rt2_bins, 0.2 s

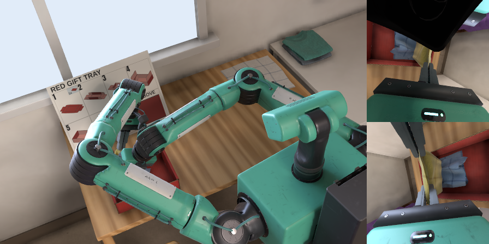R 497 368 907, 39 40 -83, -12 -87 -47, 9. L 583 346 932, -22 48 -85, 10 88 47, 2. Base. Camera -402 554 2040, 63 -29 -72, -51 -86 -9

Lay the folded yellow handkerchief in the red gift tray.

0 128 124 116 128 128 128 242 128 124 117 128 128 128 245 128 128 128
